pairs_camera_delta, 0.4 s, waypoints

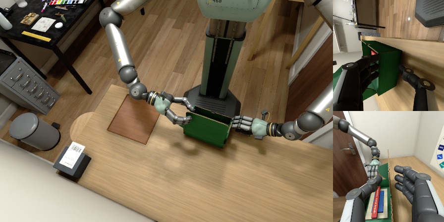R 91 14 792, 90 41 -11, -42 82 -38, 28, tips 0 -24 145, 23 22 146, 0 22 146, -23 21 147. L 338 78 939, -70 -1 71, 58 58 58, 43, tips 0 31 145, 23 -29 146, 0 -29 146, -23 -29 147. Base. Camera 1774, -9 -47 -88

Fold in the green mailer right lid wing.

R: position x=+0 y=+1 z=+0 rotation rx=+0.0 ry=+0.0 rz=+0.2 grip=-14 thumb thumb_x=+0 thumb_y=+7 thumb_z=+0 index index_x=+0 index_y=-8 index_z=+0 middle middle_x=+0 middle_y=-8 middle_z=+0 ring ring_x=+0 ring_y=-8 ring_z=+0 | L: position x=+4 y=+3 z=+9 rotation rx=-0.1 ry=+1.0 rz=-0.8 grip=-15 thumb thumb_x=+0 thumb_y=+0 thumb_z=+0 index index_x=+0 index_y=+10 index_z=-2 middle middle_x=+0 middle_y=+10 middle_z=-1 ring ring_x=+0 ring_y=+6 ring_z=-1 | base forward=+0 left=+0 turn_left=+0.0
